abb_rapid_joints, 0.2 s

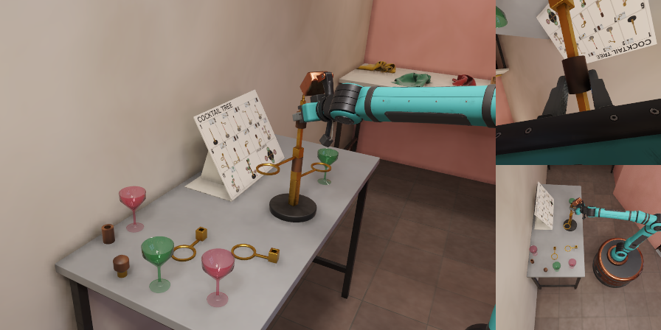R joints -7 -14 117 -54 24 61, 698 0 317, 87 -23 -43, 25 97 0, 31. Camera -118 902 707, 69 -59 -42, -64 -77 4
MoveAbsJ [-6.6,-14.2,116.6,-53.9,23.8,61.2], vmax, fine, tool0;
g_MoveTo 30.7;

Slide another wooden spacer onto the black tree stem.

MoveAbsJ [-6.6,-13.5,120.1,-62.2,21.6,70.2], vmax, fine, tool0;
g_MoveTo 28.6;
